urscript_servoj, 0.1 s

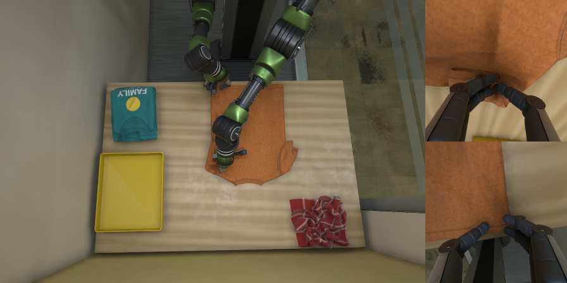R joints 4 -13 125 42 -105 106, 373 -169 18, 0 1 -100, -11 -99 -1, 23, tips 0 -21 146, 12 20 146, -12 20 147. L joints -34 52 32 -26 -51 -128, 695 -163 24, 0 -11 -99, 100 9 -1, 0, tips 0 6 142, 12 -6 145, -12 -6 144. Torso joints 557. Base. Camera 859 -205 1093, -22 1 -97, 1 100 1
servoj([0.0659, -0.2255, 2.1840, 0.7336, -1.8358, 1.8566]) # right
rq_move(208) # right
set_thumb([0.000, -0.021, 0.146]) # right
set_index([0.012, 0.020, 0.146]) # right
set_middle([-0.012, 0.020, 0.147]) # right
servoj([-0.5930, 0.9075, 0.5582, -0.4473, -0.8969, -2.2403]) # left
rq_move(255) # left
set_thumb([0.000, 0.006, 0.142]) # left
set_index([0.012, -0.006, 0.145]) # left
set_middle([-0.012, -0.006, 0.144]) # left
set_torso([0.557])
set_base([0.000, 0.000, 0.0000])

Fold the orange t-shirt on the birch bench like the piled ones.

servoj([0.0612, -0.2279, 2.1793, 0.7322, -1.8277, 1.8561]) # right
rq_move(234) # right
set_thumb([0.000, -0.012, 0.143]) # right
set_index([0.012, 0.013, 0.144]) # right
set_middle([-0.012, 0.013, 0.145]) # right
set_thumb([0.000, -0.009, 0.134]) # left
set_index([0.012, 0.007, 0.139]) # left
set_middle([-0.012, 0.006, 0.138]) # left
set_base([0.000, 0.000, 0.0002])
